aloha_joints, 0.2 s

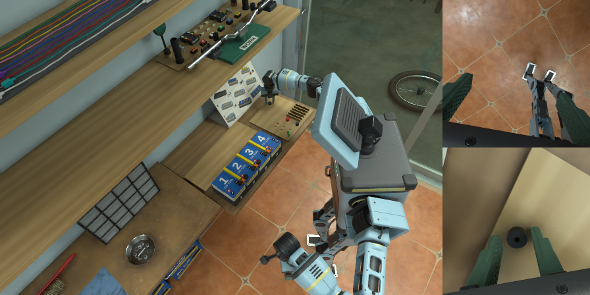R joints 65 71 -64 46 87 -80 -123, 379 -721 33, 0 1 -100, -99 -10 0, 36. L joints 115 81 -94 126 100 -99 -126, 313 381 229, 0 0 -100, 15 -99 0, 104. Torso joints 519. Base. Camera 357 728 1474, 17 -59 -79, -98 -10 -14
[2.008, 1.417, -1.648, 2.201, 1.749, -1.731, -2.191, 0.94, 1.132, 1.235, -1.120, 0.794, 1.510, -1.389, -2.152, 0.33, 0.519, 0.000, 0.000, 0.000]

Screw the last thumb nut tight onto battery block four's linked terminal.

[2.008, 1.417, -1.648, 2.201, 1.749, -1.731, -2.191, 0.94, 1.131, 1.234, -1.120, 0.794, 1.509, -1.387, -2.148, 0.00, 0.519, 0.000, 0.000, 0.000]
